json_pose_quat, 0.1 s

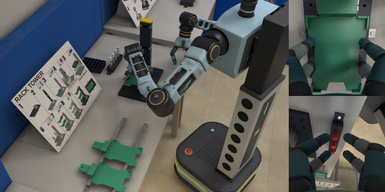R 309 85 88, -15 37 -92, -81 -57 -10, 22, tips 19 -19 131, 19 19 131, -19 19 131, -19 -19 131. L 383 301 68, 15 -29 -95, -90 -43 -1, 72, tips 18 44 131, 19 -44 131, -19 -42 131, -19 41 131. Base. Camera -487 1135 1117, 50 -51 -70, -70 -71 0
{"right": {"position": [0.309, 0.085, 0.088], "rotation": [0.135, -0.874, 0.441, 0.152], "gripper": 0.022, "thumb": [0.019, -0.019, 0.131], "index": [0.019, 0.019, 0.131], "middle": [-0.019, 0.019, 0.131], "ring": [-0.019, -0.019, 0.131]}, "left": {"position": [0.383, 0.301, 0.068], "rotation": [0.086, 0.834, -0.527, 0.141], "gripper": 0.072, "thumb": [0.018, 0.044, 0.131], "index": [0.019, -0.044, 0.131], "middle": [-0.019, -0.042, 0.131], "ring": [-0.019, 0.041, 0.131]}, "base": [0.000, 0.000, 0.000]}

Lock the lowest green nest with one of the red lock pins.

{"right": {"position": [0.310, 0.094, 0.067], "rotation": [0.097, -0.835, 0.521, 0.145], "middle": [-0.019, 0.020, 0.131], "ring": [-0.019, -0.020, 0.131]}, "left": {"position": [0.384, 0.299, 0.069], "rotation": [0.086, 0.834, -0.526, 0.143], "gripper": 0.057, "thumb": [0.019, 0.026, 0.130], "index": [0.019, -0.014, 0.127], "middle": [-0.019, -0.016, 0.127], "ring": [-0.019, 0.016, 0.128]}}
